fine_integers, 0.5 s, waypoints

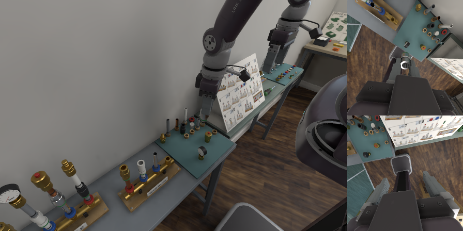R 327 -125 383, 0 0 -100, 0 -100 0, 94. L 389 171 299, 0 0 -100, 41 -91 0, 24. Base. Camera 124 585 677, 54 -53 -65, -69 -72 1
32650,-12536,38342,-31410,-4,26,9400,38919,17072,29868,30683,6571,59,2419,0,0,0

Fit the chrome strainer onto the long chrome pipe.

32719,-12499,38269,-31422,-2,19,9400,42391,27936,30316,31281,2822,20,0,9,1,0
